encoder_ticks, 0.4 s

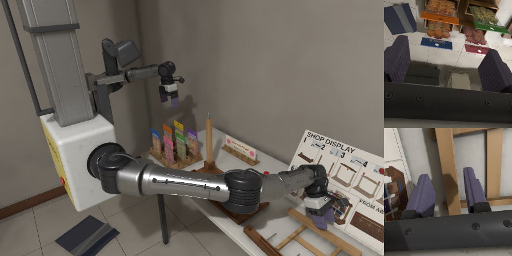R joints 89 54 -106 56 73 -76 -84, 602 -621 76, 2 -42 -91, -100 -2 -1, 40. L joints 107 45 -89 99 104 -101 56, 518 230 304, 0 0 -100, 0 -100 0, 94. Torso joints 187. Camera -167 -934 801, 52 73 -44, 80 -59 -4
3058,2665,836,2685,2883,1185,1093,40,3264,2560,1037,3180,3232,901,2685,94,187

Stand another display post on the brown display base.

3048,2655,838,2654,2890,1183,1087,40,3263,2560,1037,3180,3232,902,2685,94,187
